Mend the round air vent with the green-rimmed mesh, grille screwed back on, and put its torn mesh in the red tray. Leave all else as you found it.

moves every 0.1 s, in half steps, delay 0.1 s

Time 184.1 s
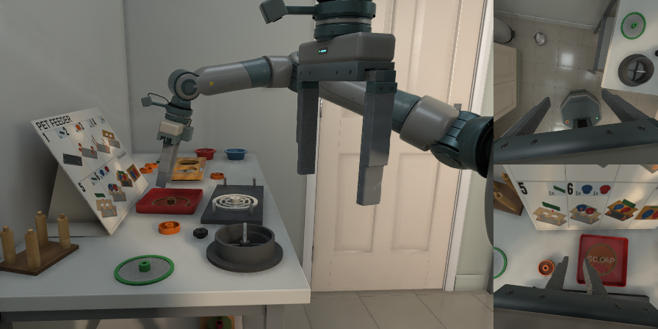C513 R446568485475597503509500600037e542493514 L528532363500600500466500594128e583480299

R512496355499474507500
R513498356498474508500
R512496355498474508500
R513496356498474508500e474492439
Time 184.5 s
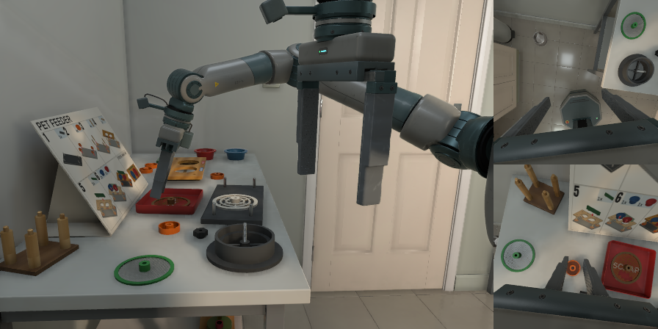C513 R447568462470596499495500600037e539489507 L528532363500600500466500594128e583480299

R513496356498474508500e471494434
R513498356498474508500e471498431
R513498356498474508500e472496429
R513504361498476508500e471502427
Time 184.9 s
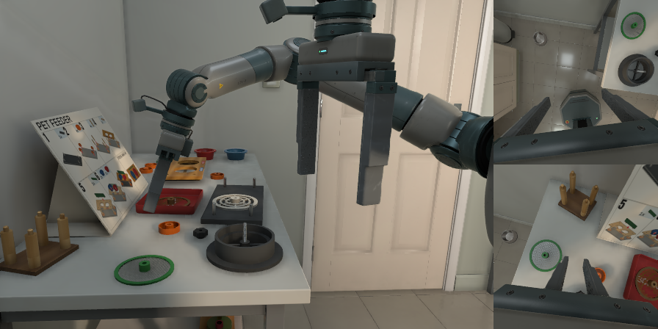C513 R448568438467594493480500598037e535487497 L528532363500600500466500594128e583480299

R511528382498480508500
R510552410497484506500
R507566446497490506500
R504560475
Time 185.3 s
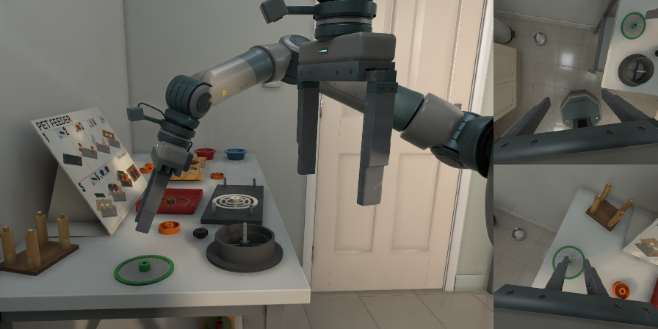C513 R450572418464593488468500595037e531487486 L528532363500600500466500594128e583480299

R504540491
hold
hold
hold
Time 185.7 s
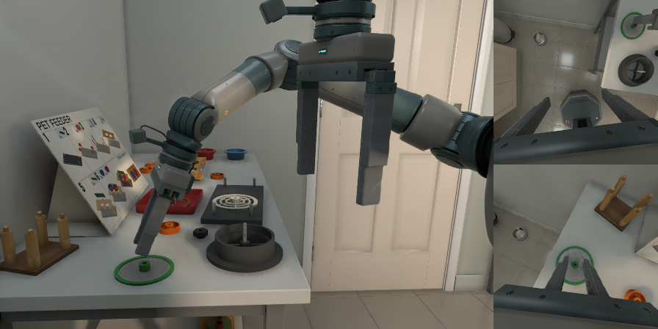C513 R450580415463592486466500594037e529490484 L528532363500600500466500594128e583480299

hold
hold
R501516502
R498534501
R498548501
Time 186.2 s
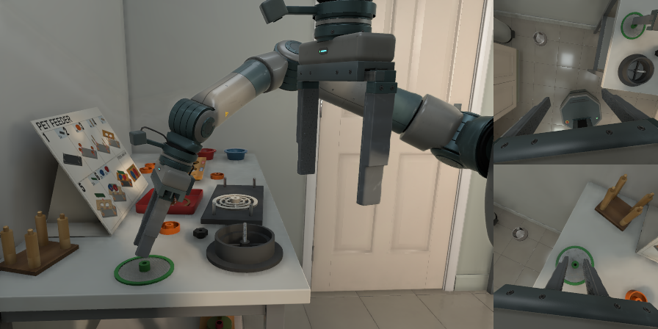C513 R450581415463592486466500594037e529490484 L528532363500600500466500594128e583480299

R500546500
R502532499
hold
hold
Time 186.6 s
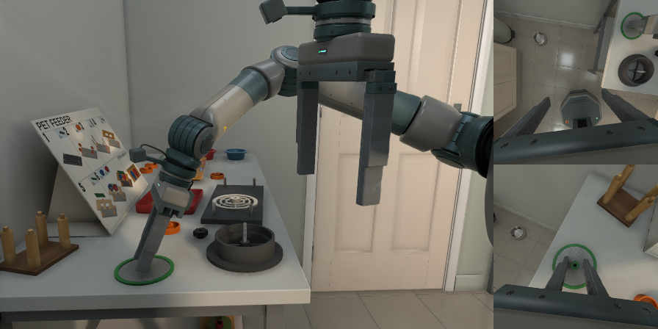C513 R450589415463592486466500594037e528493483 L528532363500600500466500594128e583480299

hold
hold
R504496500500500500479
hold
hold
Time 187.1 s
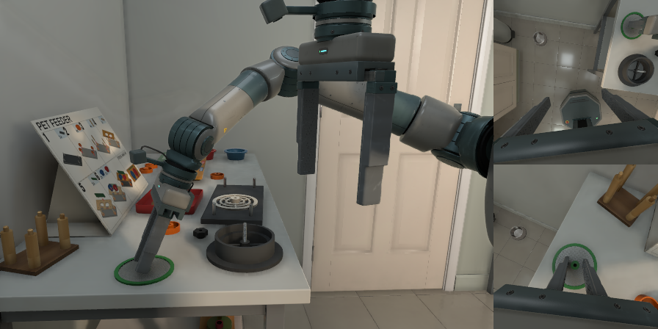C513 R450589415463592486466500594020e527494483 L528532363500600500466500594128e583480299

R502498499
R502486499500500500494
R502466499
R502438499
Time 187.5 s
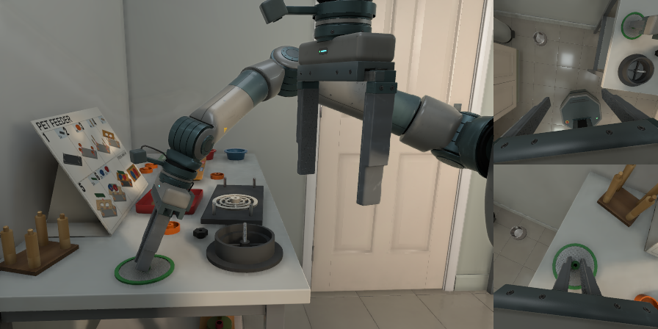C513 R450588415463592486466500594020e527494483 L528532363500600500466500594128e583480299

R502414499
R510400501e516468509
R523392505e523460517
R552408515500504500500e533454532
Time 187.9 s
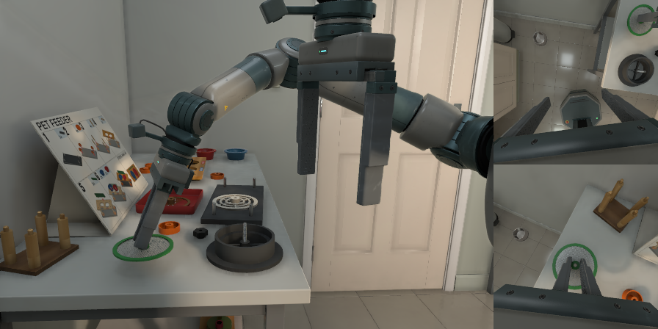C513 R450575415463592486466501594020e530489485 L528532363500600500466500594128e583480299

R584436529500508500500e543452549
R613466541500510500500e551454563
R632486549502510499500e553460571
R639494549502512499500e555466570
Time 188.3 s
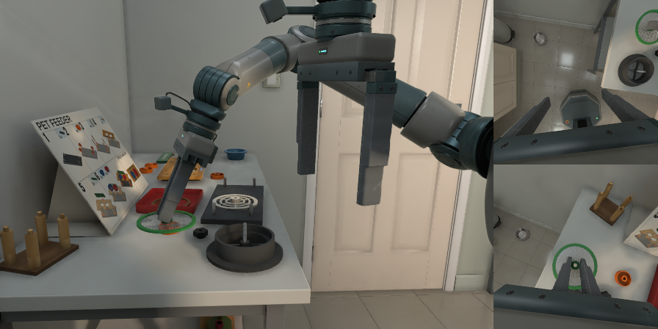C513 R463565420461591487470501595020e537480493 L528532363500600500466500594128e583480299

R642498550501512497500
R638500548501512497500
R632500546501512497500
R613506541
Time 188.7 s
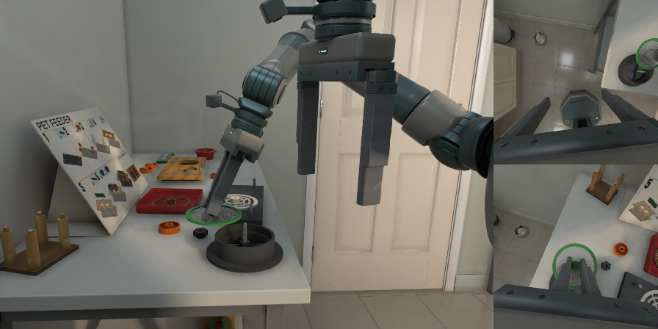C513 R485565428461591490476501597020e547475505 L528532363500600500466500594128e583480299

R584516529502508499500
R554522519
hold
hold
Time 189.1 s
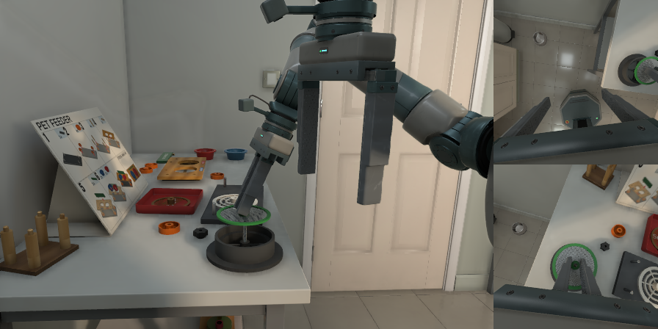C513 R499567433461592492480500598020e553473512 L528532363500600500466500594128e583480299

R504500500
hold
hold
R502504499
R499508498
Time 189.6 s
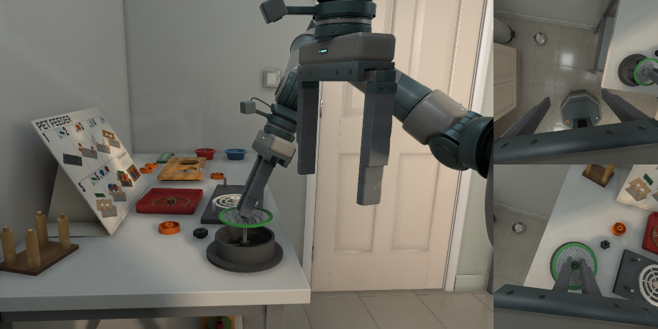C513 R499568433461592492480500598020e553473512 L528532363500600500466500594128e583480299

R499514498
R499516498
R502520499
R504520498
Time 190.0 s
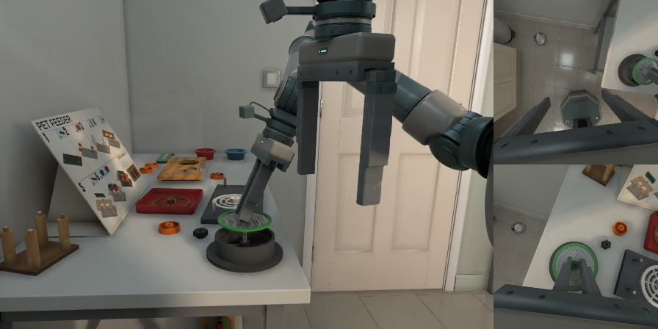C513 R499571433461592492480500598020e552474511 L528532363500600500466500594128e583480299

R504514498
hold
hold
hold
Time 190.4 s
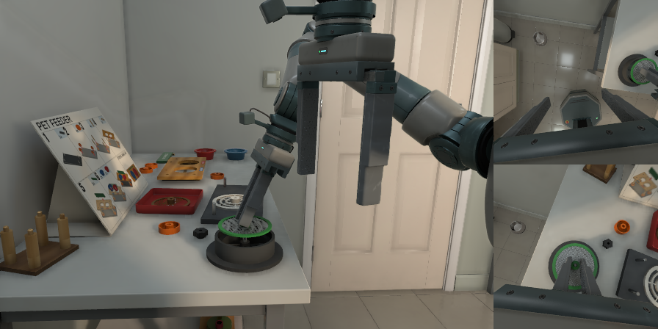C513 R499573433461592492480500598020e551475511 L528532363500600500466500594128e583480299

R502512499e488516502
R502526499e483520498
R502538499
R502540499
R502536499
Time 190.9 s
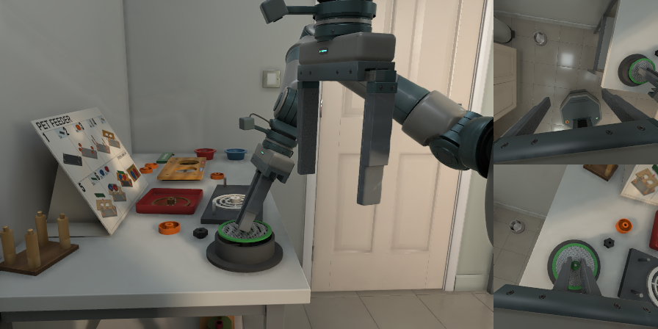C513 R499577433461592492480500598020e549477511 L528532363500600500466500594128e583480299

R504526498
R504516498
hold
hold
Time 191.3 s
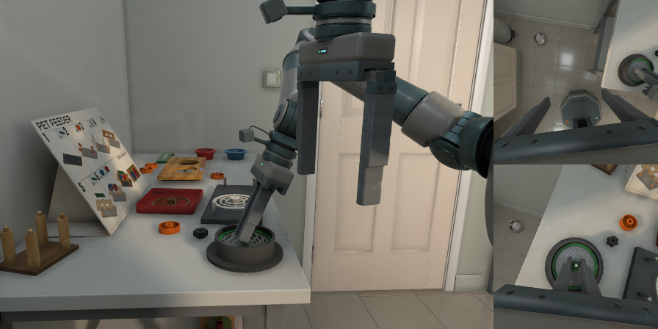C513 R499582433461592492480500598020e547479510 L528532363500600500466500594128e583480299

hold
R503500501499500498522
hold
hold
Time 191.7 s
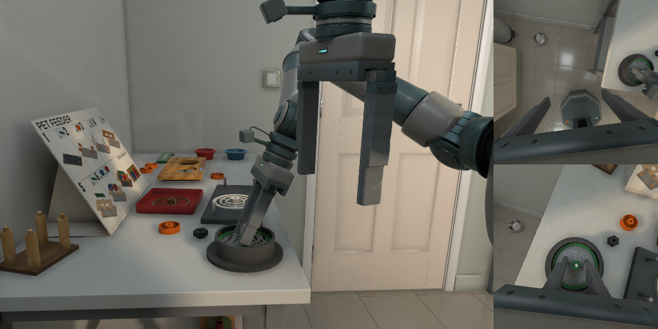C513 R499582433461592492480500598043e547479510 L528532363500600500466500594128e583480299

hold
R502496499
R502480499
R502458499
R503430501
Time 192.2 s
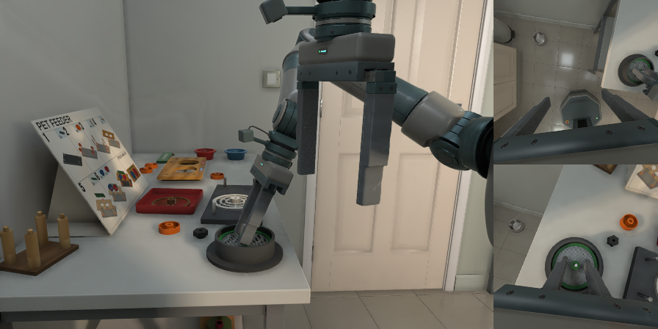C513 R499581433461592492480500598042e547479510 L528532363500600500466500594128e583480299

R502412508
R499420539502500495500
R494440576503500489500e544512567
R493468609505500484500e543538583
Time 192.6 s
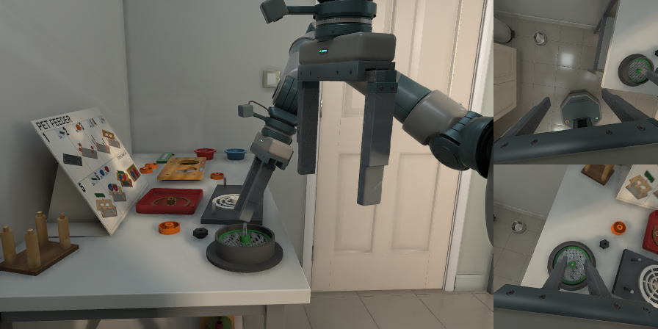C513 R498568436462592492480500598042e553475514 L528532363500600500466500594128e583480299

R491486626504500482500e542554589
R492496632505500479500e541558583
R493498634505500479500
R495500633505500479500
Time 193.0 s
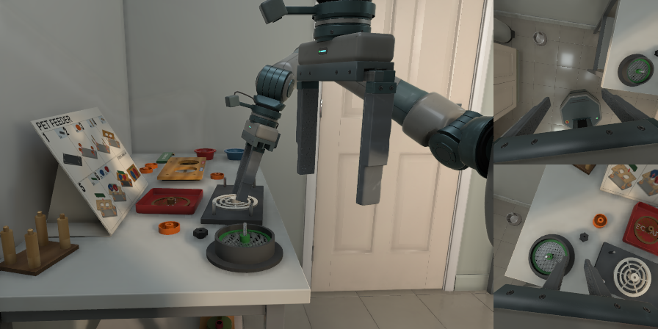C513 R497566457472596493480501598042e561482529 L528532363500600500466500594128e583480299

R495500633506502481500
R493500634507502480500
R494500635507502480500
R493500636507500480500
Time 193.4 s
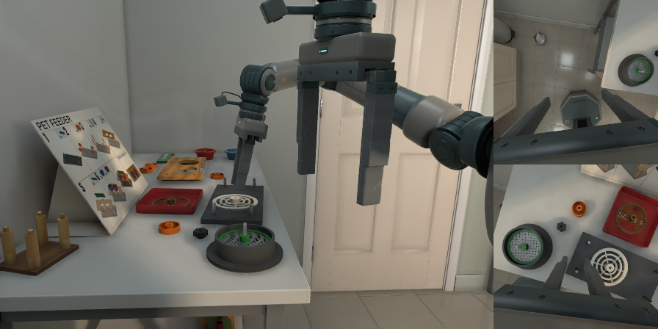C513 R495566478484599495480501598042e567492539 L528532363500600500466500594128e583480299

R494506631507500480500
R495524617506500481500e501536515
R496544593507502483500e493532508
R500556562505502488500
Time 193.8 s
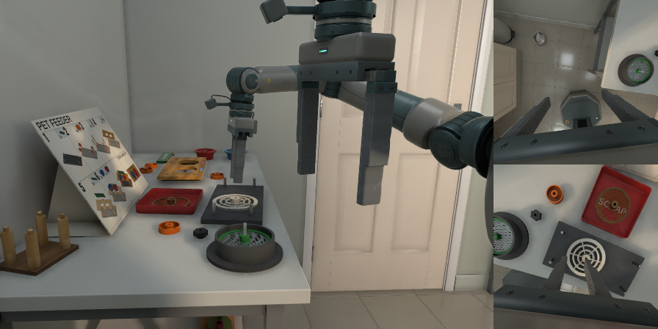C513 R494569499495600497480502598042e571498544 L528532363500600500466500594128e583480299

R501554531505500493500
R502536512503500496500
hold
hold
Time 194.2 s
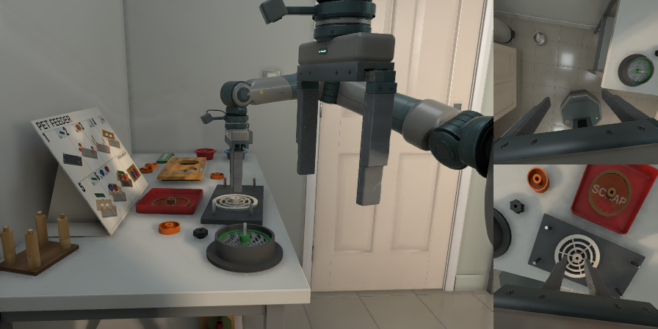C513 R494577505500600499481501598042e569503545 L528532363500600500466500594128e583480299

hold
hold
R502514499
R501530502
R501544502
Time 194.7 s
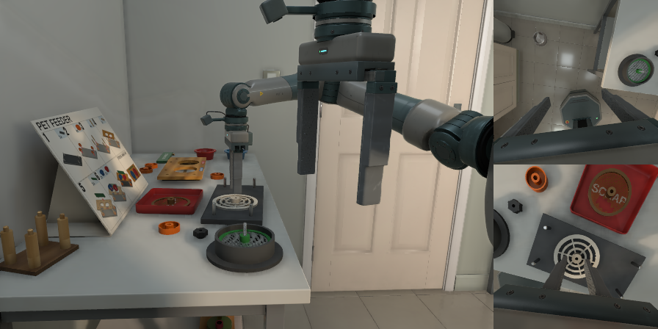C513 R494578505500600499481501598042e569503545 L528532363500600500466500594128e583480299

R501544502
R503530501
hold
hold
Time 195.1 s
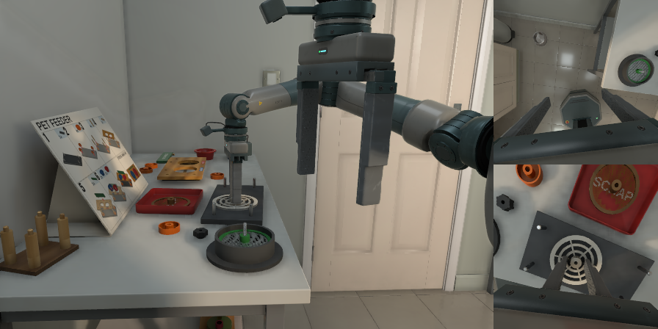C513 R493585506500600499481501598042e568505545 L528532363500600500466500594128e583480299

hold
hold
R502498499500500500479
hold
hold
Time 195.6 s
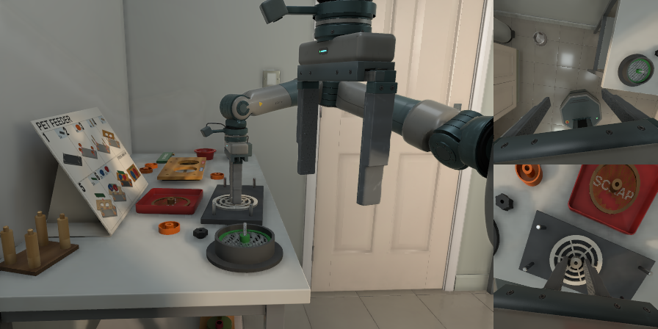C513 R493586506500600499481501598026e568505545 L528532363500600500466500594128e583480299

hold
R502488499500500500494
R502470499
R502444499
R504422498
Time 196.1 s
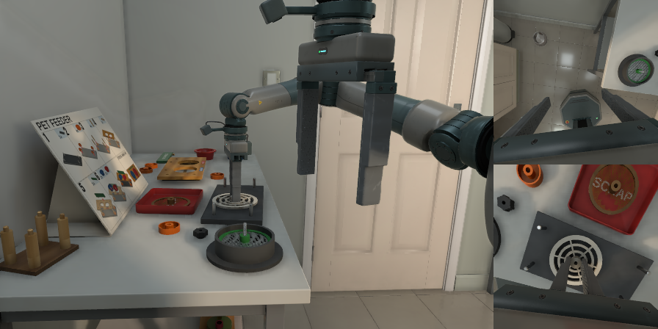C513 R493584506500600499481501598026e568505545 L528532363500600500466500594128e583480299

R505412484
R507414459
R511430428502500499500
R511452400
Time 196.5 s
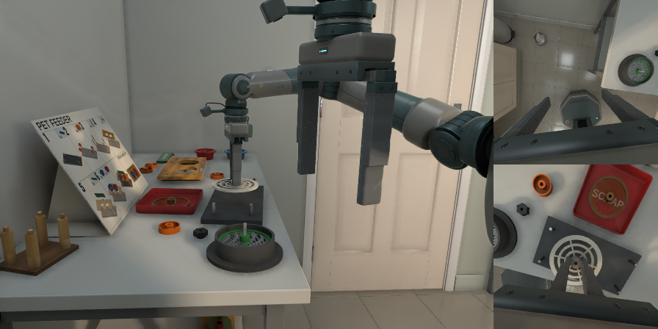C513 R494570502500600499481501598026e569499544 L528532363500600500466500594128e583480299

R514472383
R515488373e456452440
R517494368
R516498366
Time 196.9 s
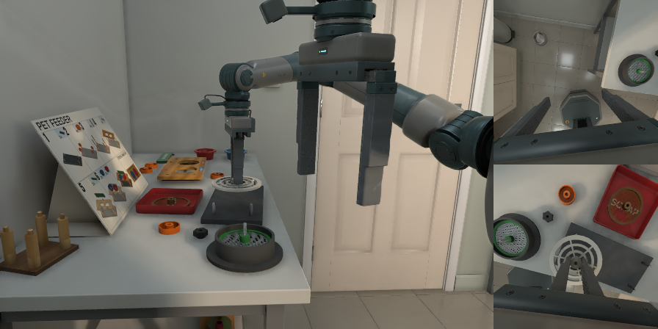C513 R495566484500600501481499598026e564489535 L528532363500600500466500594128e583480299

R517498365
R516498366
R516498366
R516496366
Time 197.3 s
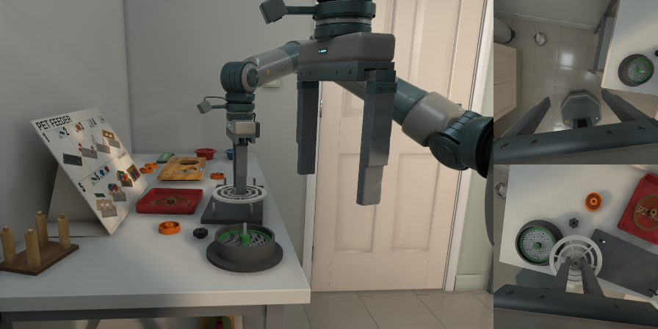C513 R497566462500600501481499598026e556481523 L528532363500600500466500594128e583480299

R516498371
R514498376
R513504395
R511514424
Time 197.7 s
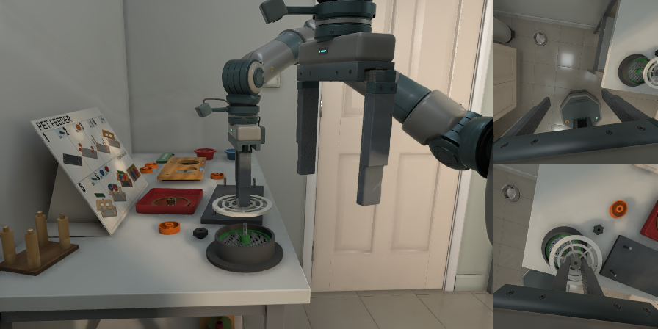C513 R499566441500600501481500598026e549474508 L528532363500600500466500594128e583480299

R507518455
R505514479
hold
hold
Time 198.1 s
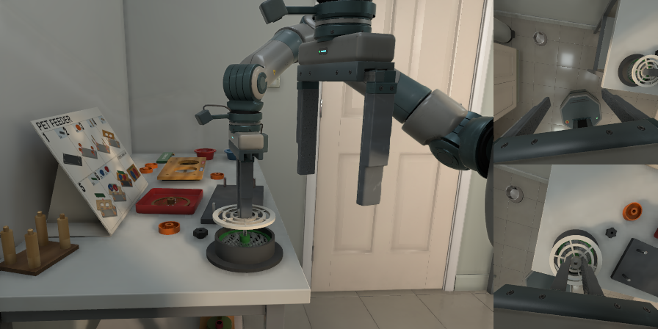C513 R500569433500600500481500598026e545473500 L528532363500600500466500594128e583480299

hold
R503502501
R504508503
R505512502
R505514502
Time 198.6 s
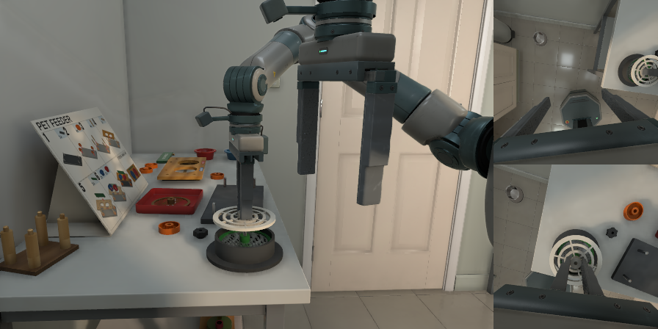C513 R500570433500600500481500598026e545473500 L528532363500600500466500594128e583480299

R504516500
R504520498
R504526498
R502532499
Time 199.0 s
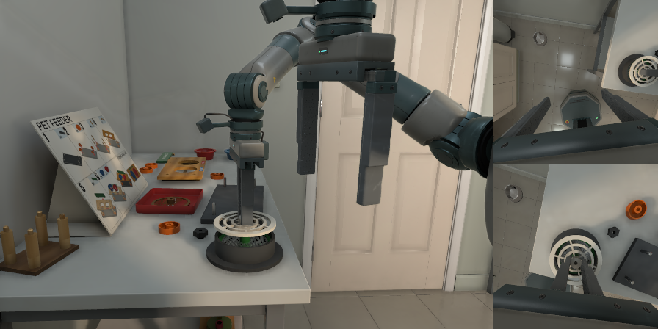C513 R501573434500600500481500598026e544474500 L528532363500600500466500594128e583480299

R502530499
R502526499
hold
hold
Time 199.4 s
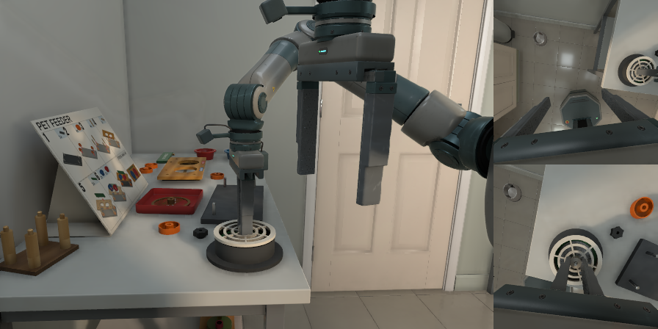C513 R501578434500600500481500598026e543476500 L528532363500600500466500594128e583480299

hold
R503500501500500500526
hold
hold
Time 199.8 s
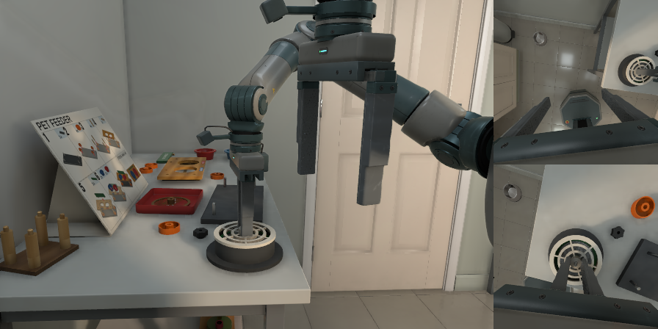C513 R501579434500600499481501598041e543477500 L528532363500600500466500594128e583480299

hold
R502496499
R502482499
R500462500
R494438506
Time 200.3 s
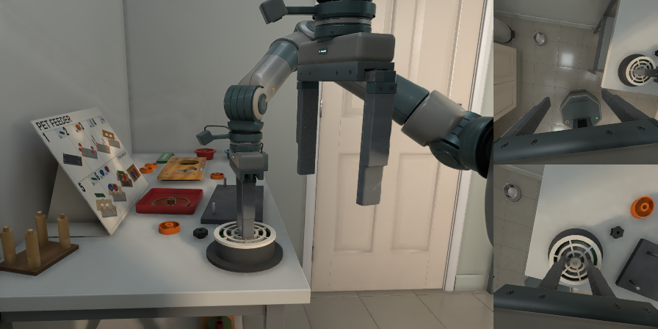C513 R500578434500600500481500598052e543477500 L528532363500600500466500594128e583480299

R482426517
R455440538
R430464556
R411486571
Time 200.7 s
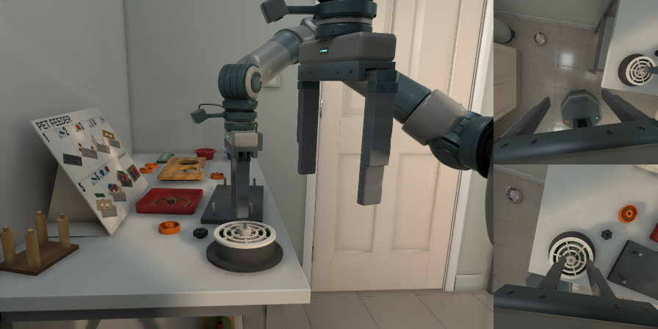C513 R496567437500600499481501598052e546474502 L528532363500600500466500594128e583480299

R405498577
R409510575501500502500
R419526569
R443550550
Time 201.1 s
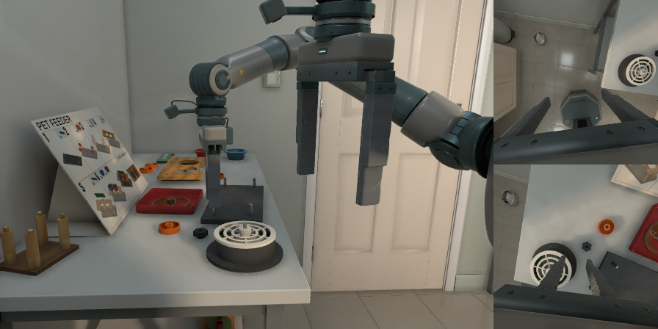C513 R481568450501600499481501598052e544479504 L528532363500600500466500594128e583480299

R464568531
R484570513e476542497
R496558505
R503536501
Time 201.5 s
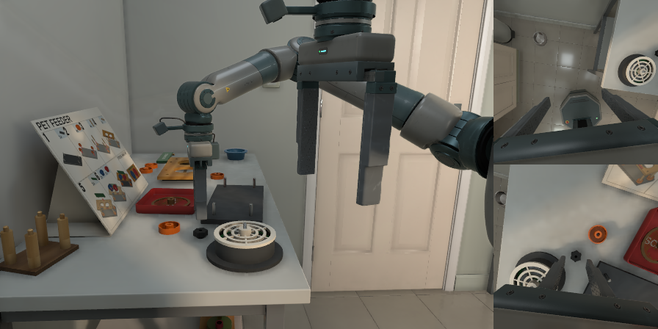C513 R474578455501600500481501598052e540486505 L528532363500600500466500594128e583480299

hold
hold
hold
hold
R501516497
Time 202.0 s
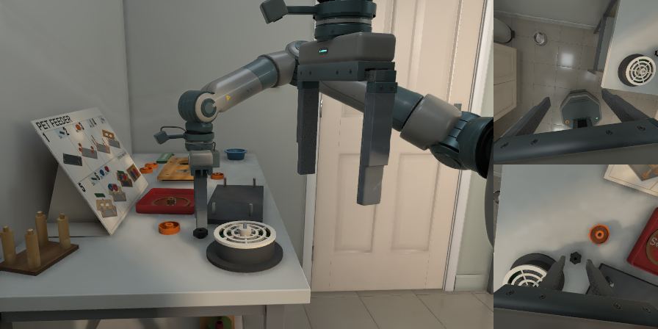C513 R474582455500600500481500598052e539488505 L528532363500600500466500594128e583480299

R503534496
R503548496
R503548496
R502532499
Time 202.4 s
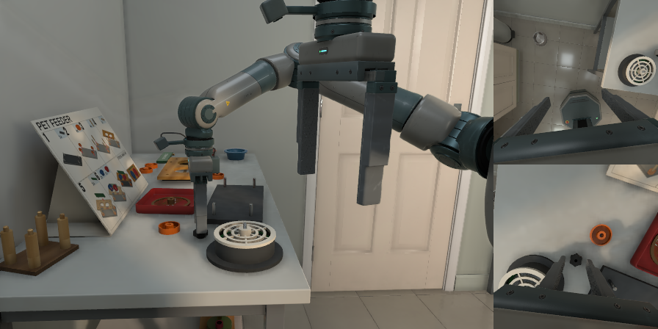C513 R474586455500600500481500598052e538490505 L528532363500600500466500594128e583480299

hold
hold
hold
R504498498500500500460
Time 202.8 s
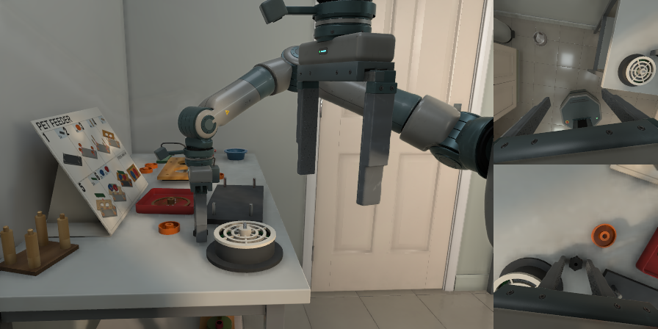C513 R474591455500600500481500598052e537491504 L528532363500600500466500594128e583480299

R504498498500500500460
R502498499500500500460
R502498499500500500490
R502494499500500500490
R502478499500500500490
R502458499
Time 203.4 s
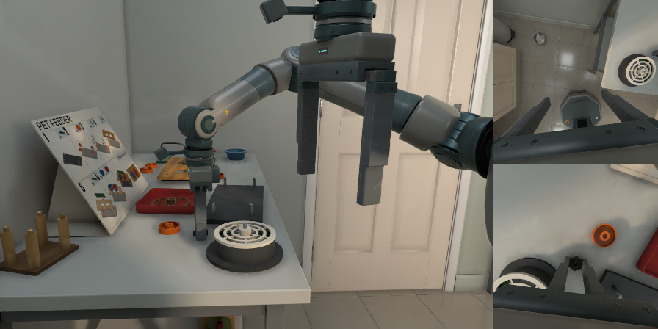C513 R474591455500600500481500598030e537492504 L528532363500600500466500594128e583480299

R502430499
R504412498501498502500
R508400493500496500500
R518402488500490500500
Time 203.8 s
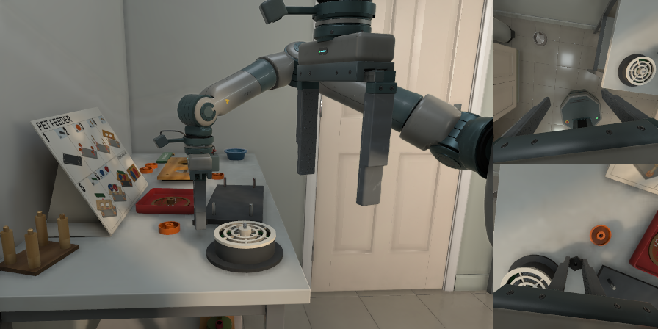C513 R474582455500600499480501598030e539488505 L528532363500600500466500594128e583480299

R537420473502480499500
R557442458502468499500
R569466446502458499500
R575484441500454500500
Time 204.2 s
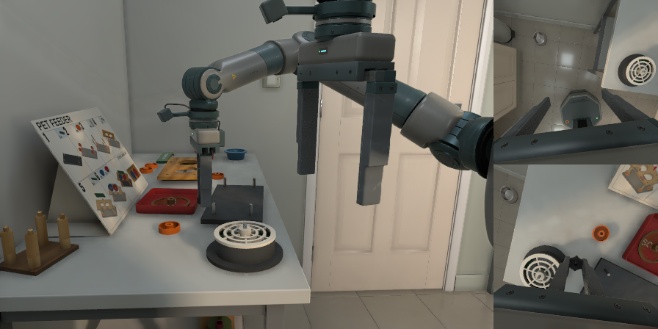C513 R479568451500600500471500596030e543481505 L528532363500600500466500594128e583480299

R575494441499454498500
R574498439499454498500
R573498442499456498500e496498493
R569500446500458500500
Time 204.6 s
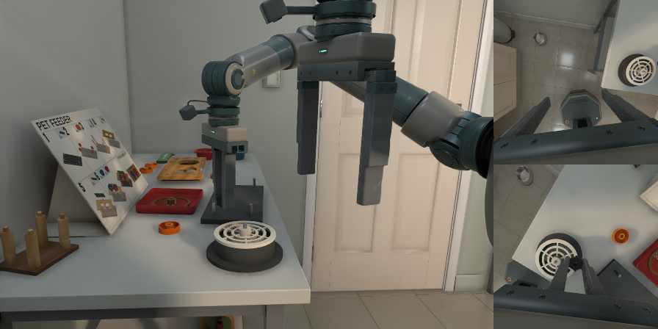C513 R490567442500600500448500585030e544478505 L528532363500600500466500594128e583480299

R554508457500468500500
R538518470500478500500
R522518481499488498500
hold
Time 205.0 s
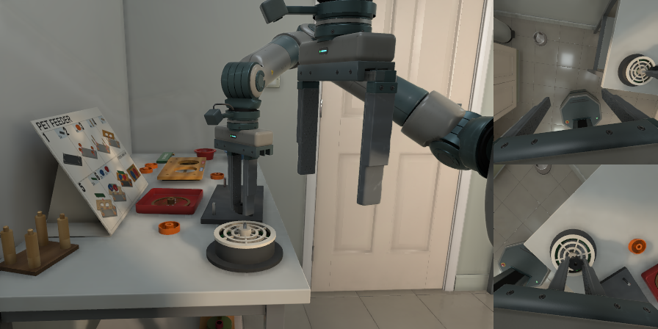C513 R499568434500600500432500573030e544478503 L528532363500600500466500594128e583480299

R505502497
hold
hold
R503504501
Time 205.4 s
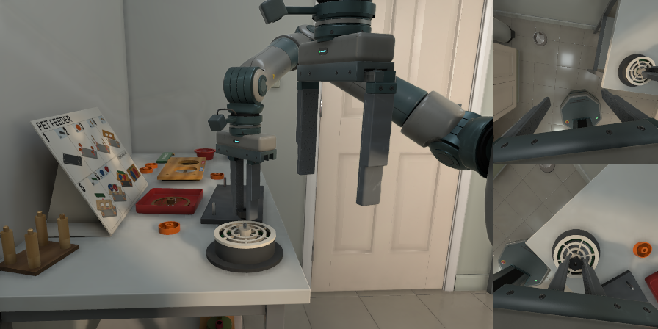C513 R501570433501600500430501571030e543478503 L528532363500600500466500594128e583480299

R503510501
R503516501
R503518501
R503518501
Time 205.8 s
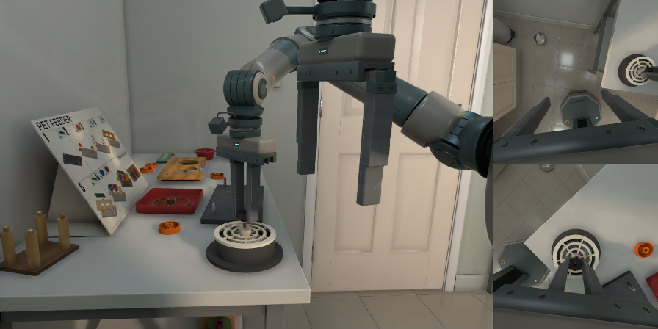C513 R501572433501600500430501571030e543479503 L528532363500600500466500594128e583480299

R502518499499502503500
R502512499499512503500
R502506499501528502500
R502502499500550500500
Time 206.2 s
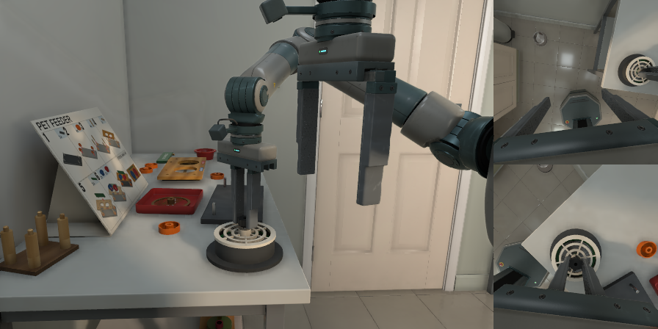C513 R501574434500600500432500573030e542480503 L528532363500600500466500594128e583480299

R502502499500572500500
R502502499500598500500
R502502499500618500500
R502502499500632500500
